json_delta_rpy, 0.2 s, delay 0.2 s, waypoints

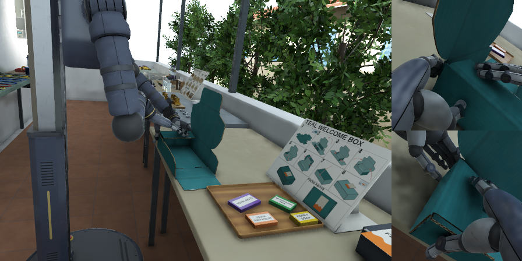R 328 7 850, 12 0 -99, 99 0 12, 96, tips 35 9 124, 27 143 97, 10 156 98, -16 147 95, -40 123 85. L 416 71 848, -47 -78 -41, -83 55 -8, 64, tips 17 -41 119, 12 -121 113, -2 -119 123, -15 -122 115, -32 -112 97. Base. Camera 35 -1048 1234, 37 89 -28, 93 -35 11

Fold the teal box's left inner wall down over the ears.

{"right": {"position": {"x": -3.3, "y": -3.0, "z": -6.0}, "rotation": {"roll": 7.1, "pitch": 7.8, "yaw": -1.4}, "thumb": {"thumb_x": -5.0, "thumb_y": -5.6, "thumb_z": 0.0}, "index": {"index_x": -1.8, "index_y": -2.9, "index_z": 3.3}, "middle": {"middle_x": 0.5, "middle_y": -0.3, "middle_z": -0.1}, "ring": {"ring_x": -0.1, "ring_y": 0.4, "ring_z": 0.5}, "little": {"little_x": -0.1, "little_y": 0.3, "little_z": -0.4}}, "left": {"position": {"x": -1.6, "y": -2.3, "z": -0.1}, "rotation": {"roll": -0.1, "pitch": 0.0, "yaw": 0.2}, "grip": 0.66, "thumb": {"thumb_x": -0.4, "thumb_y": -0.8, "thumb_z": 0.1}, "index": {"index_x": -0.9, "index_y": 0.0, "index_z": -0.2}, "middle": {"middle_x": 0.7, "middle_y": 1.4, "middle_z": 0.8}, "ring": {"ring_x": 0.6, "ring_y": 0.4, "ring_z": 0.2}, "little": {"little_x": 0.0, "little_y": -0.1, "little_z": -0.1}}, "base": {"forward": 0.4, "left": 0.1, "turn_left": 0.0}}
